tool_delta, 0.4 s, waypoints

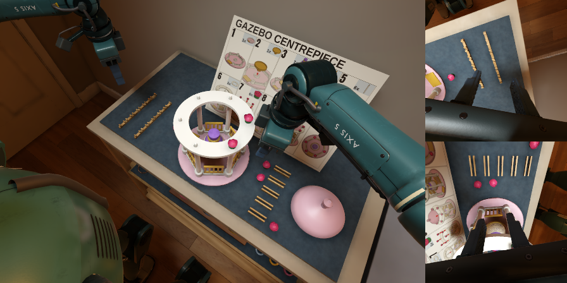R 119 461 276, -13 99 6, -37 0 -93, 35. L -270 466 517, 0 100 0, -42 0 91, 51. Base. Camera 647, 0 85 53, 100 0 0

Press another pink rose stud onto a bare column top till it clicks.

R549467578502512519501 L500500500 B500500500
